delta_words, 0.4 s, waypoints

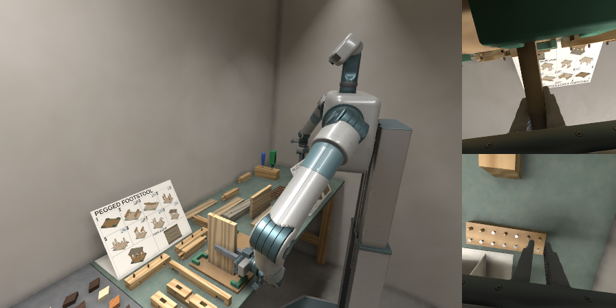R 550 718 1927, -1 100 -1, 59 1 81, 20. L -41 707 939, -80 -2 60, -60 0 -80, 18. Base. Camera 823, 0 31 95, 100 -1 0

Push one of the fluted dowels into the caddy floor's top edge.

R right 2 down 59 near 1 tipaway 1 cw 1 L down 1 near 1 tipaway 0 close 18 B500500500
